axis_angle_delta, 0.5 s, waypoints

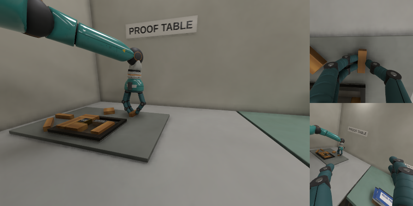R 355 -231 1268, 52 85 -7, 82 -47 33, 126, tips 0 -75 146, 12 74 147, -12 74 147. L 464 508 935, -3 5 -100, 44 -90 -6, 15, tips 0 17 145, 12 -15 146, -12 -15 147. Base. Head 46 13. Camera 173 67 1095, 68 70 -23, 72 -70 0

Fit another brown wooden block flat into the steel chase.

right position: 0.0 0.0 0.0
left position: -0.1 -0.1 1.9; gripper: 0.0; thumb: 0.0 -0.9 -0.3; index: 0.0 0.7 -0.2; middle: 0.0 0.7 -0.2
base: 0.0 0.0 0.0
